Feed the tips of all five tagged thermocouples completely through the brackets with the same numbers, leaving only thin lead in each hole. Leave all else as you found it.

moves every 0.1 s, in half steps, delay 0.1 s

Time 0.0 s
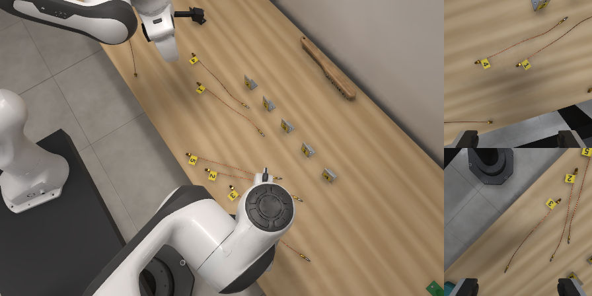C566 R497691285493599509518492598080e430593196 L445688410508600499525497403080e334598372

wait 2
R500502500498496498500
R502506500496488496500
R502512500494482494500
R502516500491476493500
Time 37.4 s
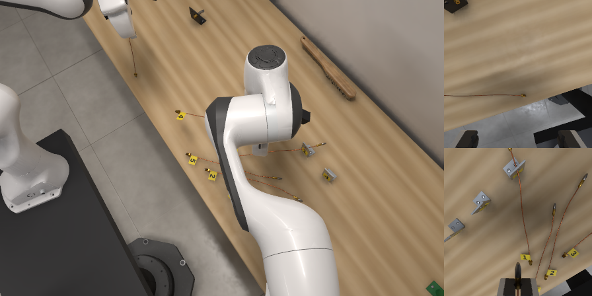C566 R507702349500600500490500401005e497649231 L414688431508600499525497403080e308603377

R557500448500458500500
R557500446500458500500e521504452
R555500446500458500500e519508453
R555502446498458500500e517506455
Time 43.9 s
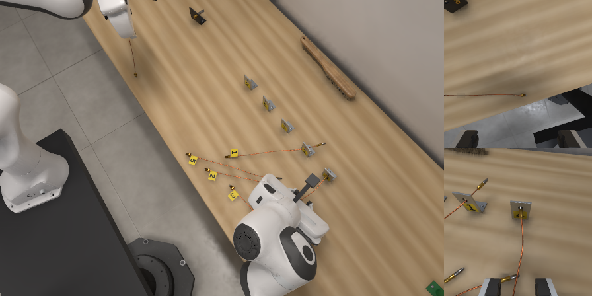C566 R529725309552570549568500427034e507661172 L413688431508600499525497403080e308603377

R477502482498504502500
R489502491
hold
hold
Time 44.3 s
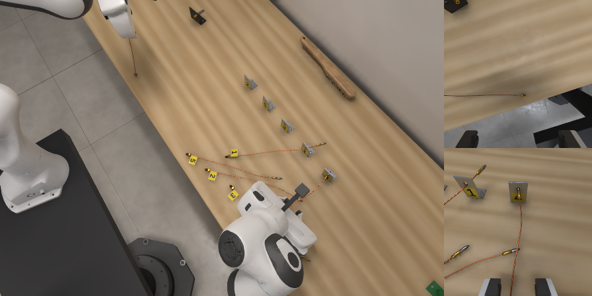C566 R523726305553572546565500424034e505658168 L414688431508600499525497403080e308603377

hold
R500504502498504502490
R500508504496510504500
R503516508493514509500
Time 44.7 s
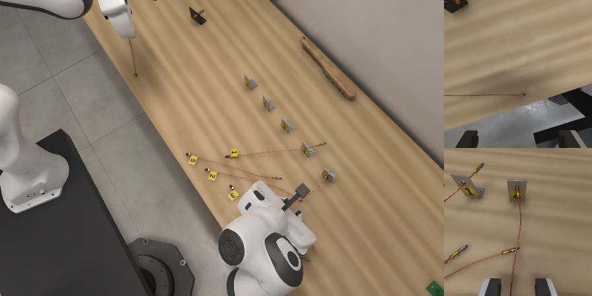C566 R523726305553573544563500423034e505658169 L414688431508600499525497403080e308603377

R503522510491516513500e510510531
R501528508493516511500e510514527
R500528504494512506500e507512522
R500526502
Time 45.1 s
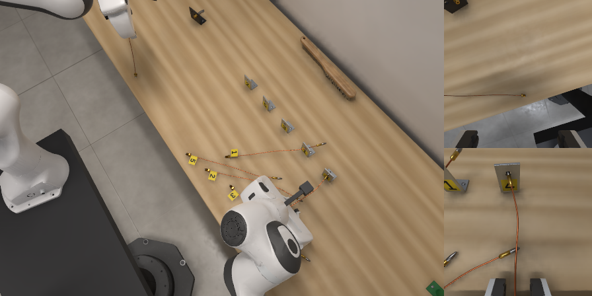C566 R524732306552579533554500416024e507660175 L414688431508600499525497403080e308603377

R500522500498500502482
R500512500500496500500
R500502502500492500500
R500500500500492500500
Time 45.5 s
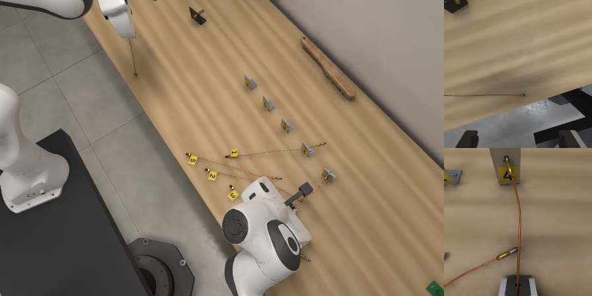C566 R524735307551580533555500416002e508662177 L414688431508600499525497403080e308603377

R500500500500492500500
R498500500500490500500
R500500500500492500500
R500500500500492500500
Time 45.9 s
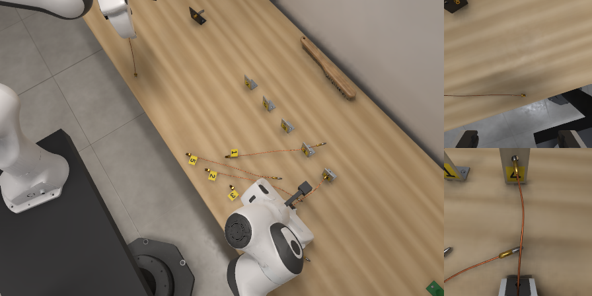C566 R524735307548580536560500420002e508661176 L414688431508600499525497403080e308603377

R502500502500492500500e499508492
R508498505500492500500
R515494511500494500500
R519492515500494500500
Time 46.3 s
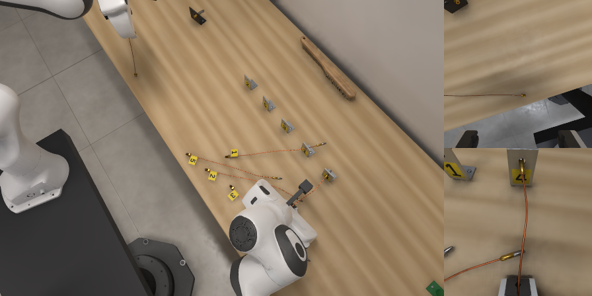C566 R525735308546580539565500424003e508662175 L414688431508600499525497403080e308603377

R521492517502494500500
R523488516502494500500
R521482515500492500500e502504504
R521474511500490500500e500502498
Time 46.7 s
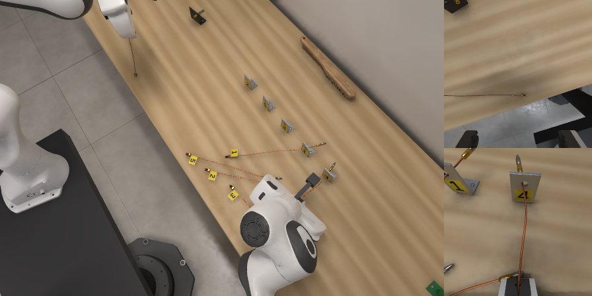C566 R530732311544580541569500427003e508662177 L414688431508600499525497403080e308603377

R520472507500490500500e498496496
R522472503502482500500e497496490
R524480498502474500500e497502484
R529490490500466500500e497510478
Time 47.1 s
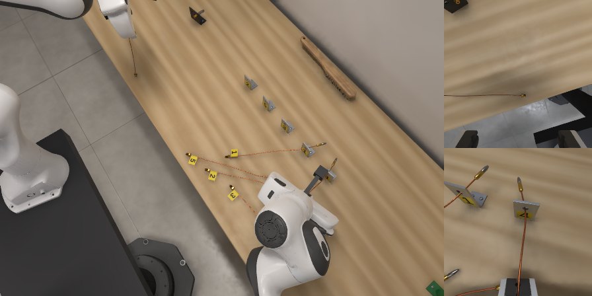C566 R534727312539580546577500436003e508662176 L414688431508600499525497403080e308603377

R527498488500456500500e496518476
R527500486502454500500e497520478
R529500484502456500500e497520480
R525502486500458500500e497524484
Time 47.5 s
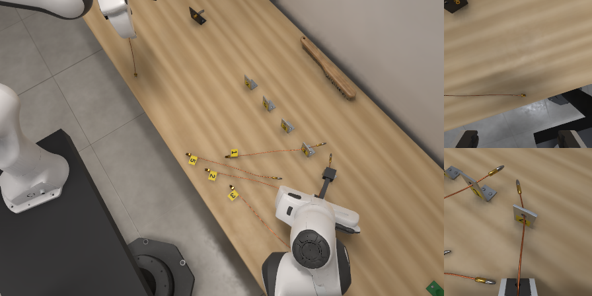C566 R541726310521580556594500465003e507665171 L414688431508600499525497403080e308603377

R523506486500462500500
R517518491500474500500e500512500
R510530495500488500500e503496510
R504532500e503498512
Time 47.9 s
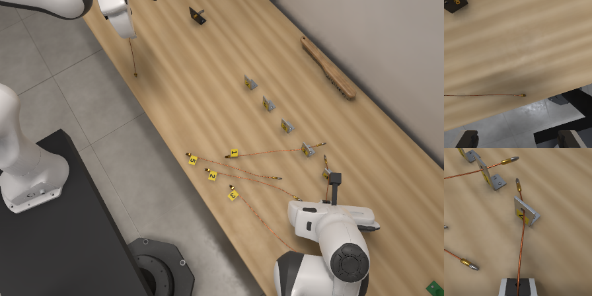C566 R545729307507580560599500489002e507669169 L414688431508600499525497403080e308603377

R504528498500500500522
R504516498
hold
hold
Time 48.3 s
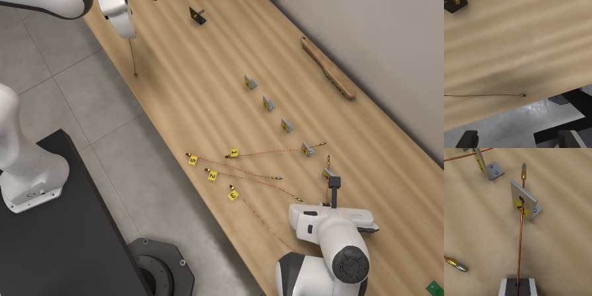C566 R546734307506580560599500490002e507670171 L414688431508600499525497403080e308603377

hold
hold
hold
R500490502506504500500
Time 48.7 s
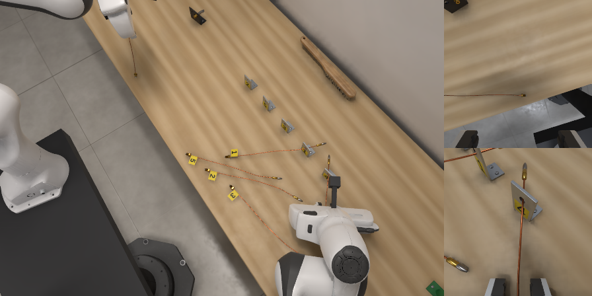C566 R546734307506580560599500489024e507670171 L414688431508600499525497403080e308603377

R500478502512508497500
R502462500516514497500
R502452500522518497500
R502458502520516497500
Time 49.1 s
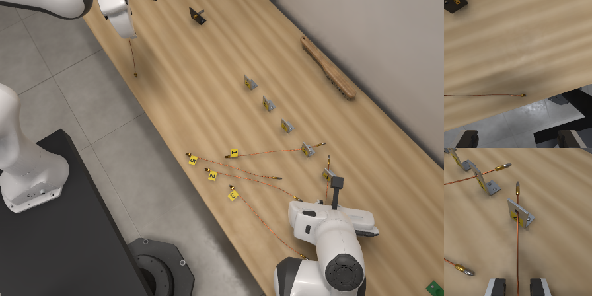C566 R546726307515572568598500479024e506668168 L413688431508600499525497403080e308603377

R500474502514510497500
R500488502
hold
R500500500
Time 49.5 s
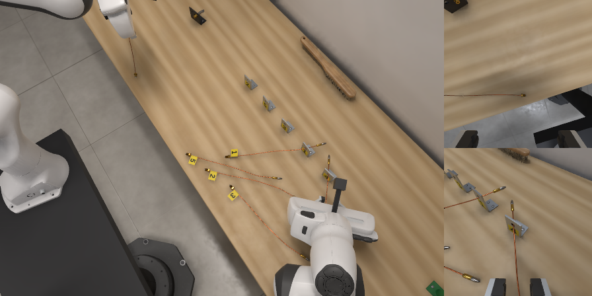C566 R546722308519567572597500475024e506668167 L414688431508600499525497403080e308603377

hold
R500500500500502500491
R498500502500508500500e500504500
R494500502500516500500
R488502505498528500500
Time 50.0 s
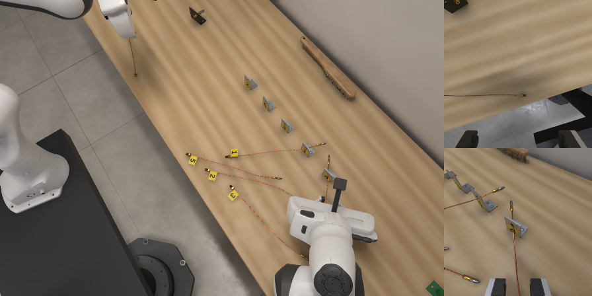C566 R546722308522567571595500470017e506668167 L414688431508600499525497403080e308603377

R483502509498540500500e502498504
R479502511498550500500e503502508
R479502509496556502500e505496516
R477500510498558502500e508490528
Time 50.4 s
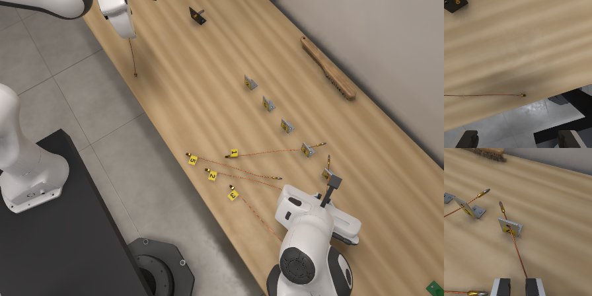C566 R543723309541568561583500445015e506668168 L414688431508600499525497403080e308603377

R475502510498560502500e511484541
R475502510498560502500e512482555
R473502510496558502500e513484567
R472502508496558502500e511488575
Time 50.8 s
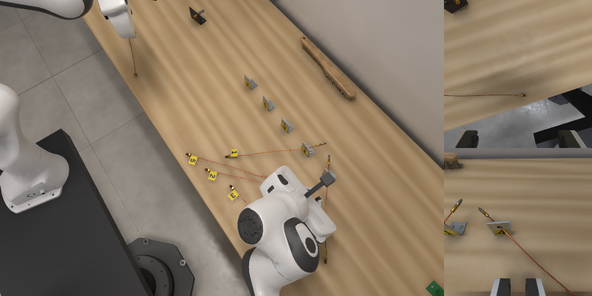C566 R538723312562569537550501413015e508665176 L414688431508600499525497403080e308603377

R473504510496560502500e510492586
R471502510496560502500e504496592
R471504510496560504500e500502592
R471504510498560504500e494508593
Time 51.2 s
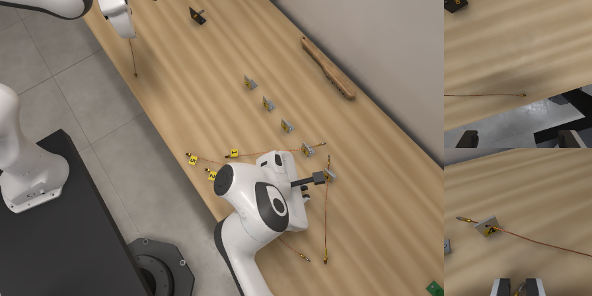C566 R532723313570571505506501400015e510664194 L414688431508600499525497403080e308603377

R469504510498558504500e490508591
R468504508498552504500e484492583
R474502508498546502500e481486571
R482502507498532502500
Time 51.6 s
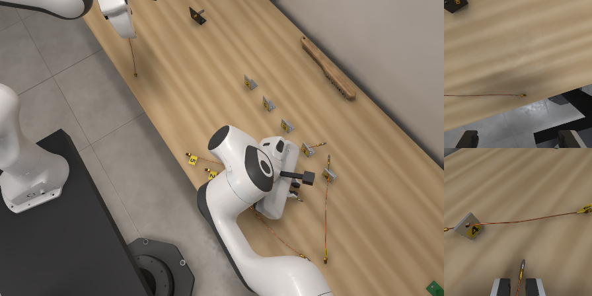C566 R525724315563573472458501409015e507664216 L414688431508600499525497403080e308603377

R488502505498520502500
R494500500498510502500
hold
hold
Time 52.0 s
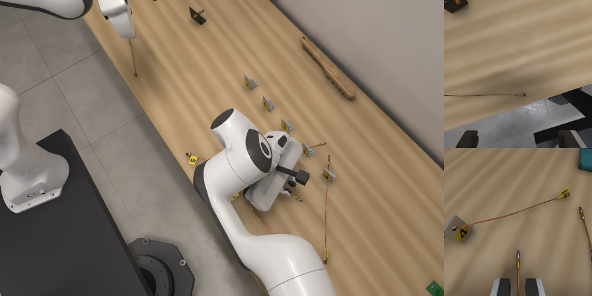C566 R523724316558573463446500416015e506664220 L414688431508600499525497403080e308603377

R500502500
hold
hold
R506510496
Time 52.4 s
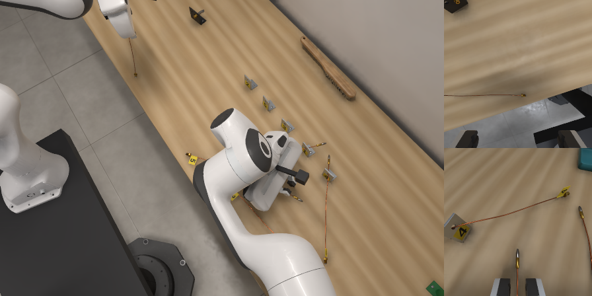C566 R523724316558573463446500416015e506664220 L414688431508600499525497403080e308603377

R511520491
R517534487
R519542487e505520488
R515540491e503514492
